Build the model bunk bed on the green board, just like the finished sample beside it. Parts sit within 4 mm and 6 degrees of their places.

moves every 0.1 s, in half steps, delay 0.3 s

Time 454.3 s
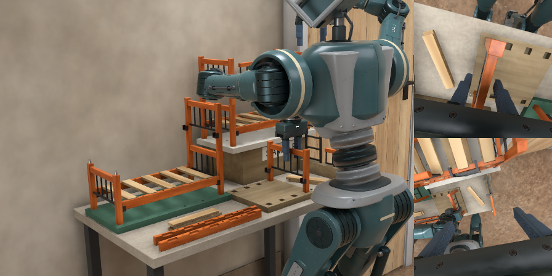C513 R593532744500600500580500561110e660508729 L567625697500600500421500438041e502555664

hold
hold
hold
L500496500
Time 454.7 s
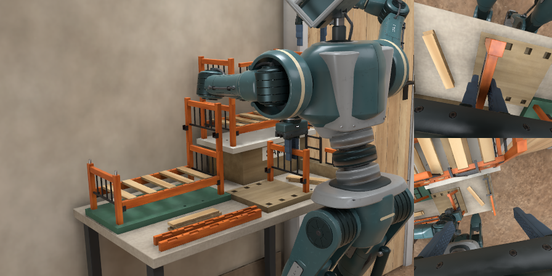C513 R593532744500600500580500561110e660508729 L567625697500600500421500438012e502555664

L498482500
L498468500500498500500
L498460498500494500500
L495460495500490500500
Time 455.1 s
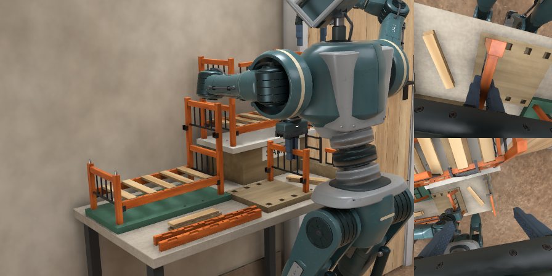C513 R593532745500600500580500561110e660508729 L567624697500600500421500438012e502554664

L486466491500480500500
L479470488500468500500
L478474484500464500500
L478476484500464500500
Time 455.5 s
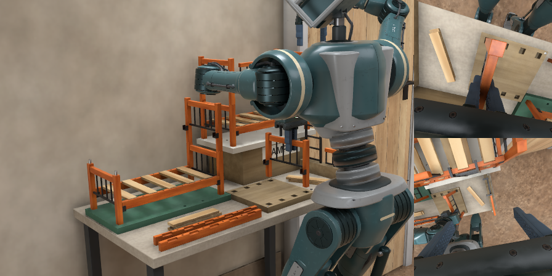C513 R593532745500600500580500561110e660508729 L564615695500600500430500429012e499550663

L476478485500462500500
L476480485500462500500
L476480483500464500500
L472480482500464500500
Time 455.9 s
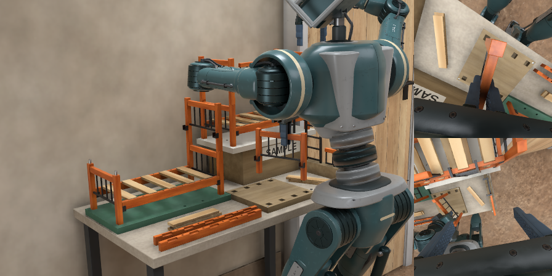C513 R593532744500600500580500561110e660508729 L560610692500600500450500414012e494547659

L465480481500464500500
L461478480500462500500
L456476477498462500500e465480462
L451476474498464500500e464478456
